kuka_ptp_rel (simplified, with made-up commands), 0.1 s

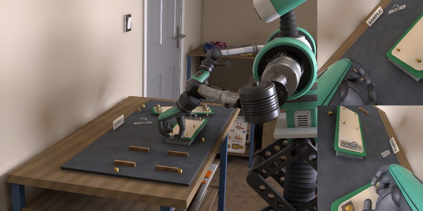R joints 41 86 -41 121 100 -52 -30, 421 -263 73, -1 -1 -100, 55 83 -2, 18, tips 17 24 106, 17 70 108, 6 43 74, -10 41 65, -21 39 59. L joints 39 83 -45 139 49 -57 47, 409 220 58, 0 0 -100, -96 27 0, 6, tips 18 -31 106, 18 -61 108, 7 -44 68, -10 -40 60, -21 -40 54. Torso joints 228. Base. Camera -4 1742 600, 28 -92 -26, -96 -29 1

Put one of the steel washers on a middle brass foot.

R: PTP_REL {A1 -0.71, A2 3.30, A3 -0.81, A4 -0.46, A5 1.62, A6 3.20, A7 0.55}
R: GRIP(18.2)
L: PTP_REL {A1 -0.21, A2 -3.59, A3 0.57, A4 0.00, A5 0.27, A6 -1.84, A7 -3.22}
L: GRIP(0.0)
L: SET_middle({middle_x 0.0, middle_y 0.0, middle_z -1.5})
L: SET_little({little_x -0.2, little_y -0.5, little_z -1.1})
